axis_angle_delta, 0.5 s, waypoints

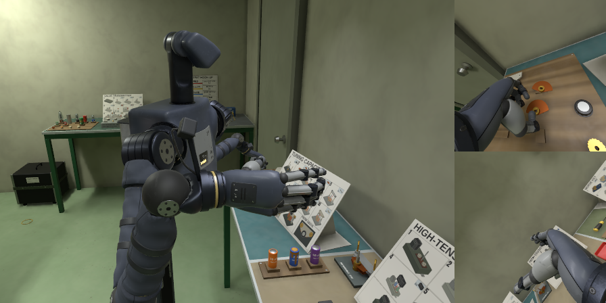R 423 -315 510, 32 95 -4, 95 -32 -1, 96, tips 15 -12 123, 21 106 124, 4 106 125, -13 107 122, -28 104 102. L 138 687 78, 15 -8 -99, -68 -73 -4, 17, tips 17 -25 106, 17 -69 108, 6 -44 74, -10 -40 66, -21 -38 59. Base. Camera 489 -833 711, -32 89 -32, 94 33 0

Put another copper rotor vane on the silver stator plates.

right position: 0.0 0.0 0.0
left position: 0.2 1.9 -4.7; rotation: 0.66 0.49 0.57 2.6; gripper: 1.6; thumb: 0.0 -0.1 0.0; index: 0.0 0.1 -0.1; middle: 0.0 0.0 0.0; ring: 0.0 0.0 0.0; little: 0.1 0.0 0.0
base: 0.0 0.0 0.0
